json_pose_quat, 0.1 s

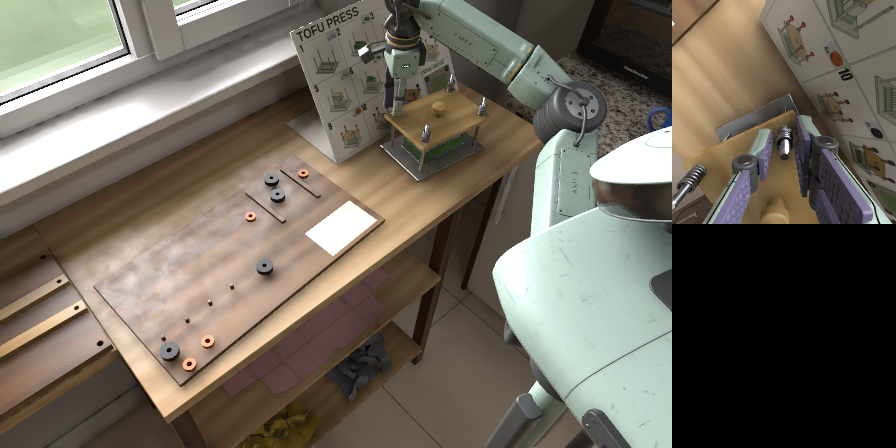R 786 -35 134, 0 0 -100, 96 -29 0, 21. Base. Camera -40 484 864, 59 -27 -76, -41 -91 1
{"arm": {"position": [0.786, -0.035, 0.134], "rotation": [0.000, -0.803, -0.596, 0.002], "gripper": 0.021}, "base": [0.000, 0.000, 0.000]}

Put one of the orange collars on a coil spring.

{"arm": {"gripper": 0.025}}
